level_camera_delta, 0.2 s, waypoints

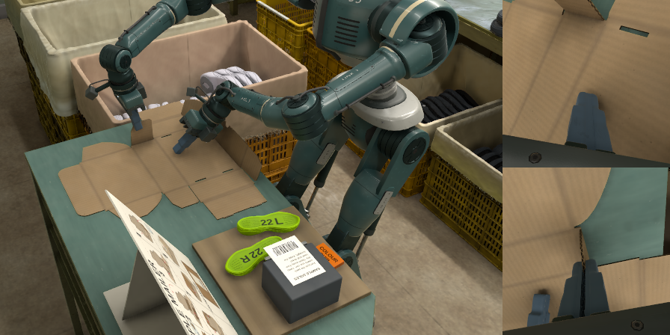R -288 900 1305, 14 99 8, -49 0 87, 1. L -175 948 1265, -66 74 -12, 55 59 59, 0. Base. Camera 966, 1 62 78, 100 -2 0

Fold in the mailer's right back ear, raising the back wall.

R540490524493499514504 L502518500501500496501 B500500500
